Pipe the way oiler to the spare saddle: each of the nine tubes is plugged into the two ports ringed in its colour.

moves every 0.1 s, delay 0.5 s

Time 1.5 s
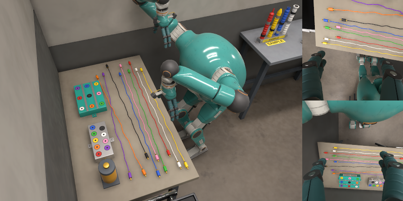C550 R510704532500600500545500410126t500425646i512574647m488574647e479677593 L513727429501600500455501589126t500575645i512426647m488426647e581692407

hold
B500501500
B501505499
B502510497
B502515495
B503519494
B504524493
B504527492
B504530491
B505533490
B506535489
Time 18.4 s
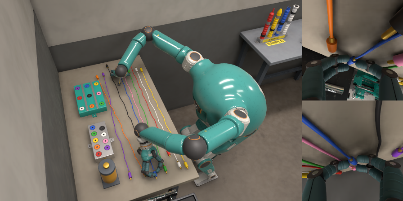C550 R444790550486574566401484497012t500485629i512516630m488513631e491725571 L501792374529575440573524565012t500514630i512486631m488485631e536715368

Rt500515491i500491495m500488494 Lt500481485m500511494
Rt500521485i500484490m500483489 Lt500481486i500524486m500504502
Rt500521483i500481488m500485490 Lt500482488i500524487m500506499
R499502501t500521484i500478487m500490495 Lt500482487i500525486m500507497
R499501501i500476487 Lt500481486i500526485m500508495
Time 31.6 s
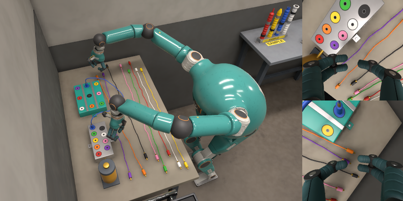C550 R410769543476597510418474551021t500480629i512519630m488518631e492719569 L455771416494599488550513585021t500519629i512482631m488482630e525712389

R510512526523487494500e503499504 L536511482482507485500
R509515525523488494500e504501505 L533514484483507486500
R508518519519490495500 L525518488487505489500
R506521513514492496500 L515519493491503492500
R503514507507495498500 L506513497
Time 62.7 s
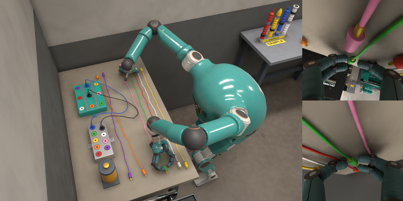C550 R458791558496579561401487511020t500481629i512518630m488518631e501721581 L513791382525569432582523553020t500519629i512482631m488482631e536707374

Rt500503500i500495500m500499500 L500503499t500496500i500505500m500505500
Rt500503500m500501500 Li500505500m500505500
R501503500t500498500i500496501 L500504500t500502500i500505500m500505500
Rt500501499i500499500m500497499 Li500505500m500506499
Rt500510493i500491496m500489495 L501504500i500505500m500506499
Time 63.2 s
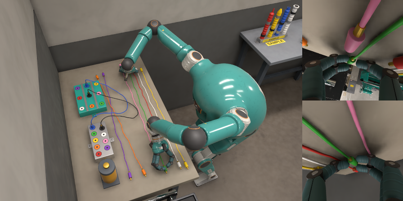C550 R458791558496579561401487511013t500485629i512515630m488514631e501721581 L513791382525569432581523553013t500515630i512485631m488486631e536707374

Rt500519486i500485491m500483490 Li500505500m500506500
Rt500521483i500482489m500482489
Rt500520484i500481488m500491496 Li500506500
Rt500519486i500478487m500494498
Ri500477487m500494498 Lt500496499i500503499m500502499
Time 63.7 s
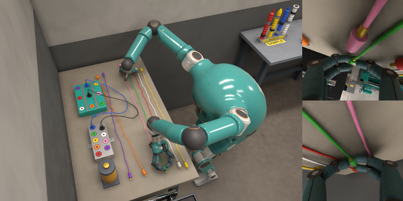C550 R458791558496579561401487511010t500486629i512512630m488513630e501721581 L513791381524568431581525553009t500516630i512487631m488491631e536707374

Rt500519486m500493498 Lt500487492i500510494m500509494
L501503500t500480486i500517489m500515489
L501501500t500479484i500521487m500515488
L501500500t500482487m500511492
Lt500481487i500524486m500512492
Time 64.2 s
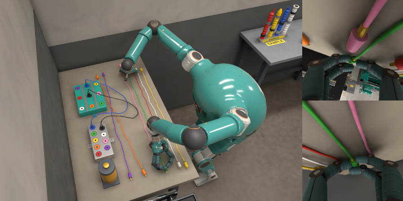C550 R459791558496579561401487511000t500491628i512514630m488499623e501721581 L513791381524568431581525553007t500516630i512488631m488496631e536707374

Li500525485
L499500500t500483489i500524487m500510493
Lt500485490i500522488m500508494
Lt500482487i500524485m500510492
Lt500481486m500510491
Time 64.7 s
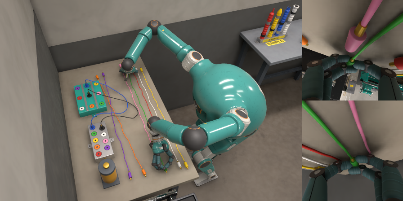C550 R459791558496579561401487511000t500491628i512514630m488498624e501721581 L513791381524569431581524553000t500510627i512486631m488504626e536707374

Ri500476485 Lt500484489i500522487m500508493
R499499501 L499497500t500486491i500520488m500506495
R499490500e502494500 L499487501
R498479497497501500500t500518487m500495497 L495476503502499502500
R496469490490503502500t500515490i500479487m500498499 L486468506508496509500e518481494
R492466482483505503500t500512492i500480489m500499500 L475467511513492515500
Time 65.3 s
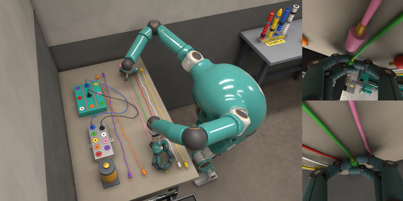C550 R459791558496579561401487510000t500491628i512514630m488498624e501721581 L513791381525569431581524553000t500510628i512487631m488505627e536707374

R486469472478506503500m500499500 L464473517515490518500
R483474465476507503500i500480488 L457481520516490518500
R481478461476507503500t500510493i500482489m500501500 L454485521517490519500
R482480460475507503500t500507495i500485491m500503501 L454486522517490520500t500484489i500522486m500508493
R482481460475506504500 L455487522516490520500t500482487i500524484m500509491e496508497
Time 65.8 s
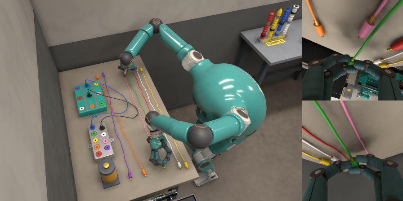C550 R457781555496585552402487515000t500491629i512514631m488498624e503719583 L509780384521576438577527558000t500510628i512487631m488505627e540702372

R482483460475506504500t500509494i500483490m500500501 L455488522516490519500t500480485i500526482m500511490
R481485459475507504500t500512492i500482488m500498499 L454489521517490519500
R481486459475507504500t500514490i500480487m500496498 L454490522517490520500
R482488458476506504500t500516488i500478485m500495497 L454491522516490520500t500480486
R482489457476506504500t500518486i500476483m500494496e497499496 L454492523516490520500
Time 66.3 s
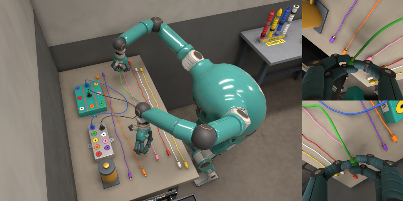C550 R448768534495599510405492532000t500490629i512513631m488500625e503716581 L485771395500594467553528580000t500510628i512487631m488505627e543700370

R481491457475507504500t500519486m500494496 L454494523517490520500
R481492457474507504500t500520485i500474482m500492496 L454495523517490520500
R481495457475506504500i500473482 L454496523516490520500
R481498457475506504500 L454497524516490520500e488510509
R482504457475506504500 L453497524517490520500e486511512
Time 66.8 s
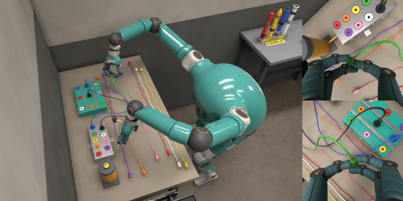C550 R438760510487593467410503544000t500491629i512513631m488499624e501716579 L459765408469595493528516595000t500510628i512487631m488505627e540705370

R486514464477506503500 L456504522516491520500e486513512
R492530479482505503500 L464518518515491519500e486521508
R497539492487503502500 L476529514513493515500t500479483i500525485m500512490e486528504
R500537499494502501500 L489533508507496508500e491526500
R501526501t500520484i500476487m500494496 L498526502502499503500i500524485m500511490e494518499
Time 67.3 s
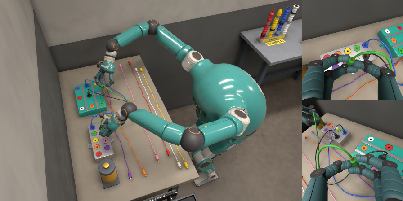C550 R427756485475568431415520549000t500491629i512513631m488497625e498718577 L433762421437577511507492599000t500509629i512487632m488505627e534711374

R502513500t500518487i500479489m500497498 L501514500t500482486i500522487m500509492e498508499
Rt500514490i500482491m500499500 Lt500485489i500520489m500507494
Rt500511492i500484493m500501501
hold
hold
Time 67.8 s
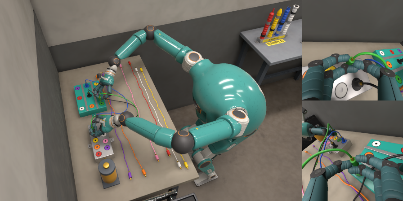C550 R423771477468549419418529550000t500491629i512513631m488497625e495727577 L419773428419556516499472596000t500509629i512487632m488506627e526722378

hold
hold
hold
hold
hold
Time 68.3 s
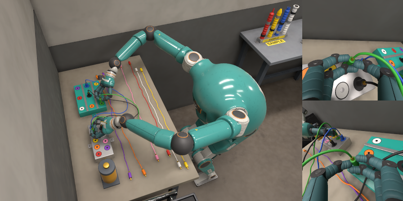C550 R424773477468549419418529549000t500491630i512514633m488499626e494728577 L419775428418556516499472596000t500509629i512486632m488505627e526724378

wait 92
R501501502498500500500 L500502500502500500500
R501503504496500499500 L500503500504500500500
Re501510504 L501504500
R500503501 L501503500501500499500
R500504500 L500504500
R500505500 L499505500
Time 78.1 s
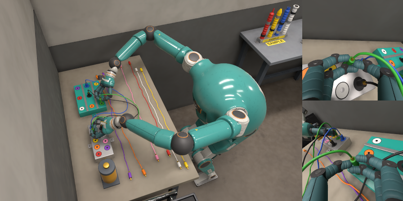C550 R424773477468548419418529549000t500491630i512514633m488499626e494728577 L419775428418556516500472596000t500509629i512486632m488505627e526724378

R500508500e499508501 L500508500
R500508500e499509501 L500509499
R500507501t500513491i500483491m500498499e499505500 Lt500483487i500522488m500509493
R500506500t500515489i500481490m500497498e499504500 Lt500481484i500524485m500510491
Rt500517487i500479488m500495497e499504500 L499507500t500479483i500525484m500512490
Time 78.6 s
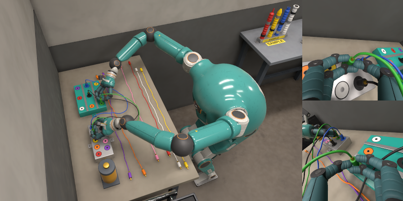C550 R424774478468546417418531548000t500491630i512514633m488499626e495732578 L419777428419556518499468595000t500509629i512486632m488505627e526725377

Rt500519485i500477487m500494496
Rt500521482i500475485m500492495
Rt500523480i500474483m500491494
hold
hold
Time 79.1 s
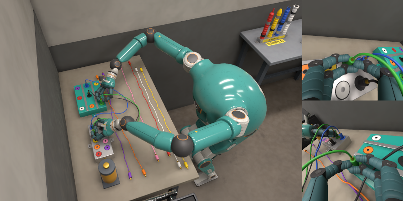C550 R424776478468545417418531548000t500491630i512513632m488498626e495734579 L419778428419555518500468595000t500509629i512487632m488506627e526726377

hold
hold
hold
hold
hold
hold
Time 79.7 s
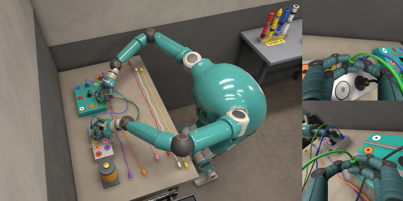C550 R424776478468545417418531548000t500491630i512514632m488497625e495735579 L419778428419555518500468595000t500509629i512487632m488506627e526726377

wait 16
R499510500500497498500 L500510499502503498500
R499514501500495498500 L499512499503504498500
R500516501501502499500 L499514500502497498500
R500515500501510499500 L499514500500490498500
R501514500500509498500 L499514500500491499500
R500514500 L499514500
L499514500500499498500
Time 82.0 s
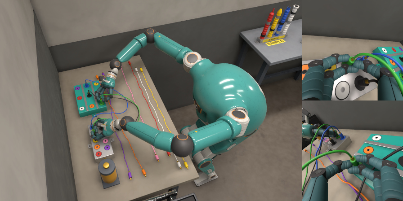C550 R424776478470545416417531547000t500491630i512514632m488497625e494735579 L419778428419555520501467594000t500509629i512487632m488506627e526726376

hold
hold
hold
hold
hold
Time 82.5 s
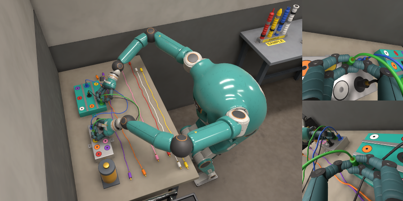C550 R424777478463544419422532553000t500491630i512513632m488496625e495734579 L419779428417555514493466594000t500509629i512487632m488507627e525728377

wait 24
R501514500506503496500 L499513499499497493500
R501515500511505495500 L499514499498495488500
R501514502513501494500 L500514499497498486500
R501515503513497493500 L501514499497502486500
R501515503513499493500 L501516499498497490500e494497514
R501515504513504493500 L501518500499491495500
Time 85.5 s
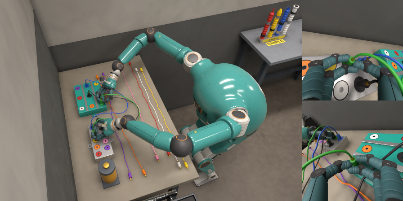C550 R424777478463545419422532553000t500491630i512513632m488496625e495734579 L419779428418555514493466594000t500509628i512487632m488507627e525728377

R501517504510508494500 L502518499499497497500
R501519504505508496500 L502515499500509498500
R501520505503499497500 L502515498500515498500
R500520507503490497500 L502514498500514497500
R500520508503485497500 L502512499499504495500
